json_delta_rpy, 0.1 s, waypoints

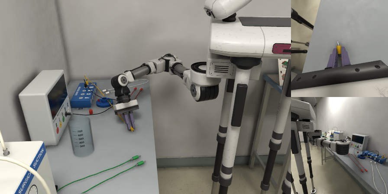R 569 92 18, -32 38 -87, 77 64 0, 11. Base. Camera 254 1060 688, 21 -87 -45, -97 -23 -2

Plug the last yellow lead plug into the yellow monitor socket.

{"arm": {"position": {"x": 3.5, "y": 1.6, "z": 29.5}, "grip": 0.00}, "base": {"forward": -0.2, "left": 0.1, "turn_left": 0.0}}
